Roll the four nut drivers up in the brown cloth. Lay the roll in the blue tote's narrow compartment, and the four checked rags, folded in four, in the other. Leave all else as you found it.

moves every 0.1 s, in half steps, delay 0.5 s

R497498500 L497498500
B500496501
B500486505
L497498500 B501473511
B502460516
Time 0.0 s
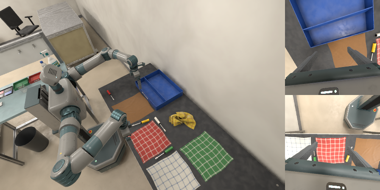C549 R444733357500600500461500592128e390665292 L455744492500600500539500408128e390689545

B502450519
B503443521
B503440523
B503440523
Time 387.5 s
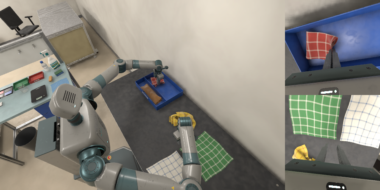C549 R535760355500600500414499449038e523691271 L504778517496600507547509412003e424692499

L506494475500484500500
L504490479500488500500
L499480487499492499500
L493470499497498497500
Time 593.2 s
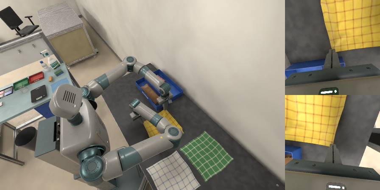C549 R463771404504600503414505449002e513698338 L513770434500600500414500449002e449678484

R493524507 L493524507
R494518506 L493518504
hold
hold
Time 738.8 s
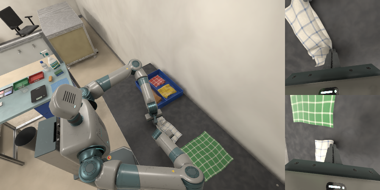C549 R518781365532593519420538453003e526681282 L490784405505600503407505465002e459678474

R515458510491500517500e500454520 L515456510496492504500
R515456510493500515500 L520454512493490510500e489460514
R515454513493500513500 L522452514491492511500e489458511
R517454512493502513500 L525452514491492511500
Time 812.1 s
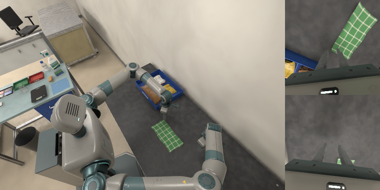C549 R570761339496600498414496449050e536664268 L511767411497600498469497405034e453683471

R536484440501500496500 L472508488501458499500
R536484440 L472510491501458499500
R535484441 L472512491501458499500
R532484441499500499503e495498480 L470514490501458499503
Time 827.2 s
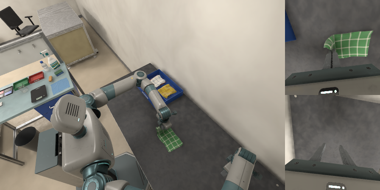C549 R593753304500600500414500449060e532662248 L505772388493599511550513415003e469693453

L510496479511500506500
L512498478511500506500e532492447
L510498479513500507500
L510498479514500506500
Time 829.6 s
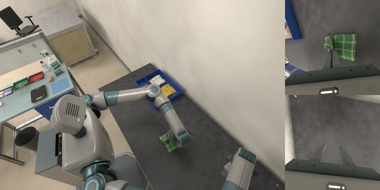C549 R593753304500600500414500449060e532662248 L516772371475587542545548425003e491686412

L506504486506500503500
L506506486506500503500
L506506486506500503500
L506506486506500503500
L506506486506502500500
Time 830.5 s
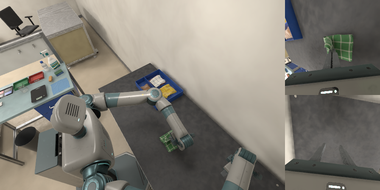C549 R593753304500600500414500449060e532662248 L518774367472585545543553427003e492689403

L506508486
L506508486504500501500
L506506486504500501500
L504506487506500503500
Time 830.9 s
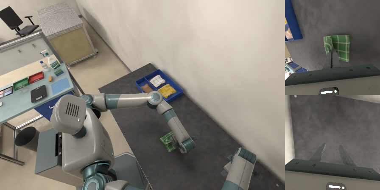C549 R593753304500600500414500449060e532662248 L519775365472583548542556429003e492690398

L504504490
L501504493
hold
hold
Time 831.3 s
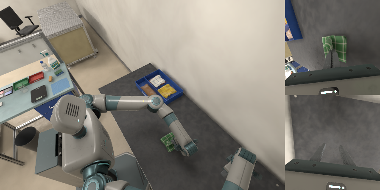C549 R593753304500600500414500449060e532662248 L521777362470581550541558430003e492692391

hold
hold
hold
hold
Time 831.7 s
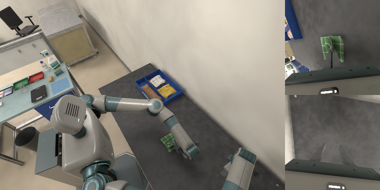C549 R593753304500600500414500449060e532662248 L522778360469580552541560431003e492694387

L497498503
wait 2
L497498503500500500510
L497498500500500500514
L497500500
L497500497499500499505
L500500497496500499500
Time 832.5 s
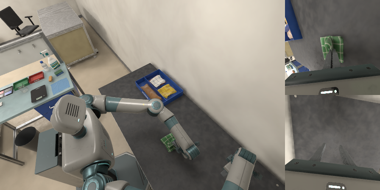C549 R593753304500600500414500449060e532662248 L522778360470580552541560431003e492694388

L500498497494500497500
hold
L497498500
L497498500499500499500
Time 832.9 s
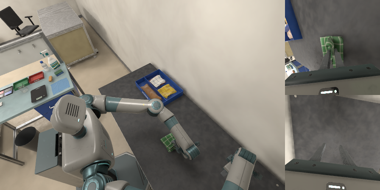C549 R593753304500600500414500449060e532662248 L522778360469580552541560431022e492694387

hold
hold
L497498503
L497500503499500499504
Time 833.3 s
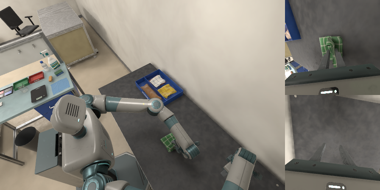C549 R593753304500600500414500449060e532662248 L522778359471582550541558430022e492693389

L497500500494500497500
L500502497489500494505
L501502496483500491500
L501502496482500490503e501490538
L501502496480500488500
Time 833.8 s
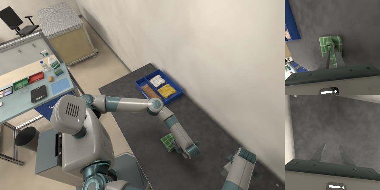C549 R593753304500600500414500449060e532662248 L522778359471582549542557429024e492693389

L501502493482500490504
L503502492482500490500
L503502492482500490500
L503502492482500490500
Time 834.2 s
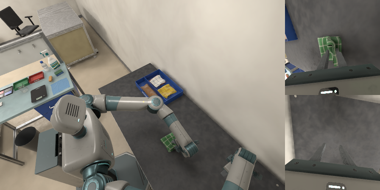C549 R593753304500600500414500449060e532662248 L523779359475587543544550425032e492692395

L503502492480498488506
L502502490482500490500
L503502492482500490500
L503504489482500490500
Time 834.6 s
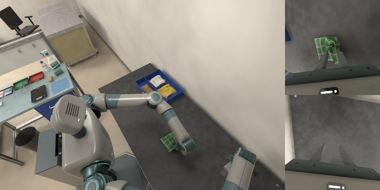C549 R593753304500600500414500449060e532662248 L524780357480592533546539420036e492691402

L504504490482500490500
L503502492487500493500
L500498497493500496503
hold
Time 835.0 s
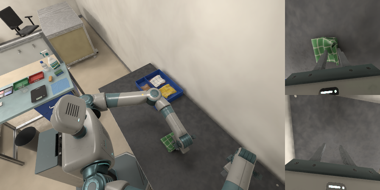C549 R593753304500600500414500449060e532662248 L525781356486596523549527417042e490691409

L497498500
hold
hold
hold
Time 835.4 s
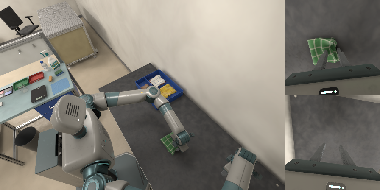C549 R593753304500600500414500449060e532662248 L526781354491598515550518415042e489692414

L497494500496500499507
L499492499492500494518
L500492497487500493500
L500496497486500491500
L500502497487500493500
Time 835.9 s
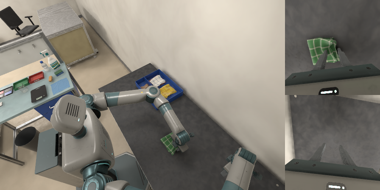C549 R593753304500600500414500449060e532662248 L526781354491598515550517415045e489693414

L499508499490500496500
L499512499494500497500
L497512500496500499500e499506501
L496512501
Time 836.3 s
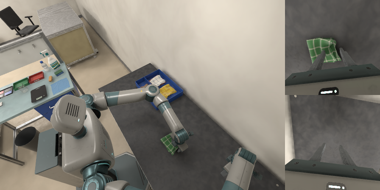C549 R593753304500600500414500449060e532662248 L526780353495599509550511414063e488693419

L497512503497500497500
hold
hold
hold
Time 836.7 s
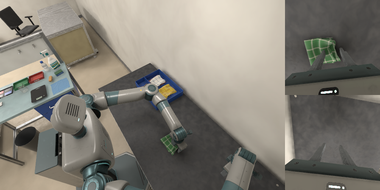C549 R593753304500600500414500449060e532662248 L526782353497600505550506414063e486694421

hold
hold
hold
L499502501
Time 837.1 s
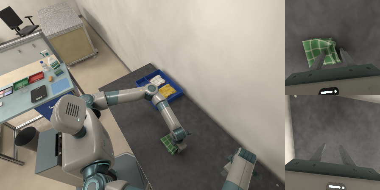C549 R593753304500600500414500449060e532662248 L526784353498600504551504414063e486695422

L497506500
hold
L497506503
hold
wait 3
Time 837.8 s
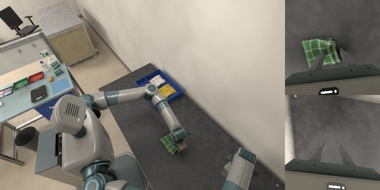C549 R592753304500600500414500449060e532662248 L526784353498600504551504414063e486695422

L499504501
L497504503500500500496
hold
L496504504499500499495
L494504506
L493504507500500500495
L493506507
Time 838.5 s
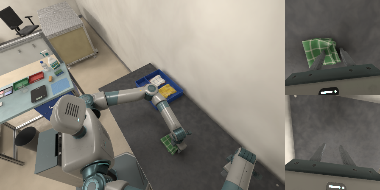C549 R592753304500600500414500449060e532662248 L526784353498600504551505414059e486695422

L493506507500500500496
L493504507
L493504507500500500495
L494504508
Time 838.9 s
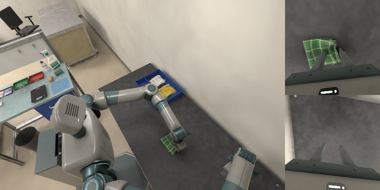C549 R593753304500600500414500449060e532662248 L526784354498600504551505414049e486695422

L493504507500500500496
L494504508
L493504507500500500495
L493504510501500501500
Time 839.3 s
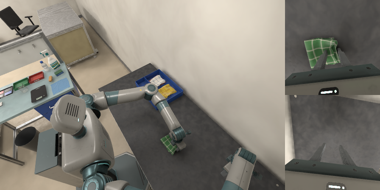C549 R593753304500600500414500449060e532662248 L525784355497600505551506414040e486695423

L493506507501500501495
L493504510
L493504510503500503494
L491506511
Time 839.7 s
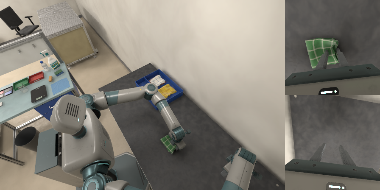C549 R593753304500600500414500449060e532662248 L525784356497600505551506414031e485695424

L491506511501500501495
L491504511
L490506513501500501494
L490506513
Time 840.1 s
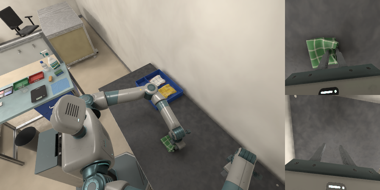C549 R593753304500600500414500449060e532662248 L524784356497600506551507414023e485695424

L490506513501500501495
L490506513
L491506511501498501495
L491506511
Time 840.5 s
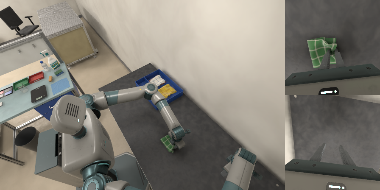C549 R593753304500600500414500449060e532662248 L524784357496600506550507414015e485695424

L491508511
L490508513
L491506511
hold
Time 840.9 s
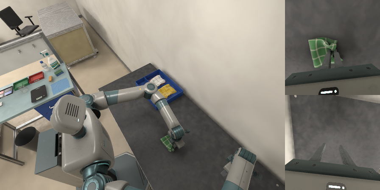C549 R592753304500600500414500449060e532662248 L523784358496600506550507414008e485694425

L493504507
hold
hold
hold
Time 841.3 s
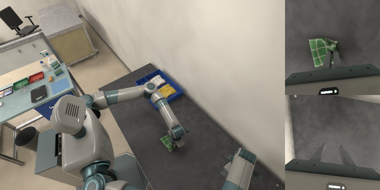C549 R593753304500600500414500449060e532662248 L523784359496600507551508414008e485694426

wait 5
L494500506
L494494506
L494490506
L494486503500502500490
L494484503
L496482501
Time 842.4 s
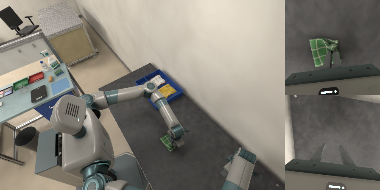C549 R593753304500600500414500449060e532662248 L522783360496600507551508414007e484694427

L496484501
L497484503
L497488503
hold
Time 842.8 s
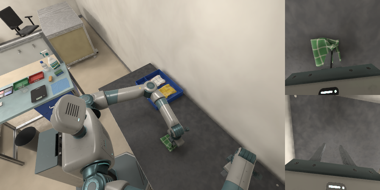C549 R593753304500600500414500449060e532662248 L522782360496600507551508414003e484693427

hold
hold
L497498500503500500509
L497498500504500501510
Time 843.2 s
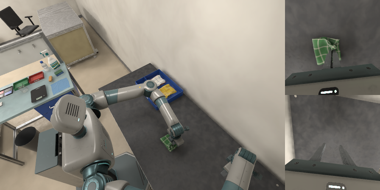C549 R593753304500600500414500449060e532662248 L522779360496600507550508414003e484692428

L499498499507500504504
L500500497507500504496
L500500497507500504500
L499502496507500504503
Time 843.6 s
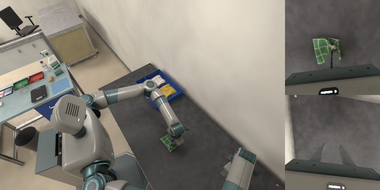C549 R593753304500600500414500449060e532662248 L522779360496600507550508414004e484691428

L500500497506498503500
L500500494504500501500
L501500496504500501500
L501502496503500500505
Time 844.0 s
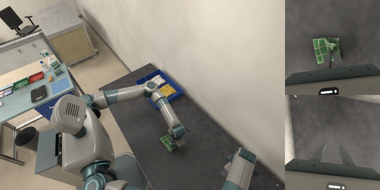C549 R593753304500600500414500449060e532662248 L522779360493599512550514414012e486691424

L501502496
L501502493500500500508
L504502490
L504502487500500500506
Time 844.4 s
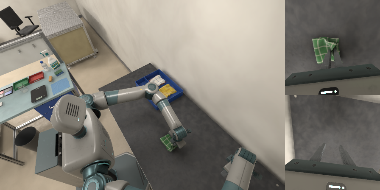C549 R593753304500600500414500449060e532662248 L523779359491599514550517415012e487691421

L506502486
L506502486499500499507
L507504485
L507504485499500499507
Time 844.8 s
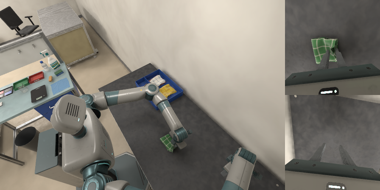C549 R593753304500600500414500449060e532662248 L523780358491598515550517415025e488692419

L506502483497500497500
L507498485496500496500
L507492485493500496500
L506486486489500494504
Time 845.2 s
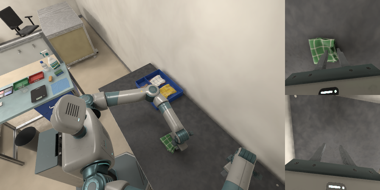C549 R593753304500600500414500449060e532662248 L525781355491599515550517415038e488693416

L504478490489500494500
L501472496487500493500e495486527
L497466500490500493500
L494462506492500494500
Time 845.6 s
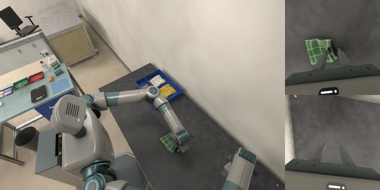C549 R593753304500600500414500449060e532662248 L527781352493599513550515415045e489693415

L491462511493500496500
L487466518492500497500
L480476531
L473486546494500497500
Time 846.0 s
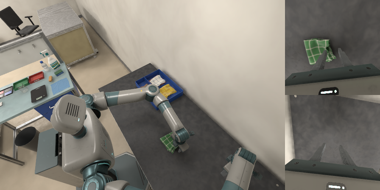C549 R593753304500600500414500449060e532662248 L527777351497600506551507414049e488691419

L468492556
L467494560
L465496559497500500500
L467498558e468494562
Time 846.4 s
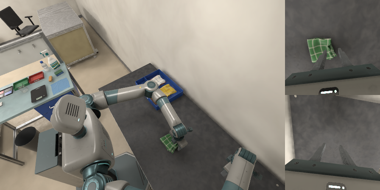C549 R593753304500600500414500449060e532662248 L526771353499600501551502414049e486688426

L468500556496500499500
L468502553
L470510549497500497500
L473516544496500499500
